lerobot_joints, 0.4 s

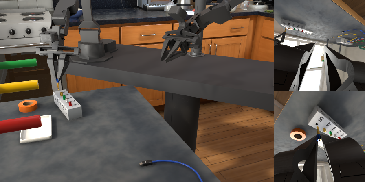R joints 20 11 111 1 32 0, 494 -313 99, 41 15 -90, -34 94 1, 8. L joints 71 16 105 -80 41 100, 352 26 173, 80 -34 -49, 43 90 9, 20. Camera 1178 315 433, -83 -39 -40, -43 90 0
{"right_j1.pos": 19.8, "right_j2.pos": 11.5, "right_j3.pos": 110.8, "right_j4.pos": 0.5, "right_j5.pos": 31.6, "right_j6.pos": -0.3, "right_grip.pos": 12, "left_j1.pos": 71.0, "left_j2.pos": 16.2, "left_j3.pos": 105.4, "left_j4.pos": -79.7, "left_j5.pos": 41.1, "left_j6.pos": 99.5, "left_grip.pos": 31}

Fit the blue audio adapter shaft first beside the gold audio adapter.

{"right_j1.pos": 19.8, "right_j2.pos": 11.9, "right_j3.pos": 111.4, "right_j4.pos": 0.4, "right_j5.pos": 30.6, "right_j6.pos": -0.3, "right_grip.pos": 0, "left_j1.pos": 71.0, "left_j2.pos": 16.2, "left_j3.pos": 105.4, "left_j4.pos": -79.7, "left_j5.pos": 41.1, "left_j6.pos": 99.5, "left_grip.pos": 31}
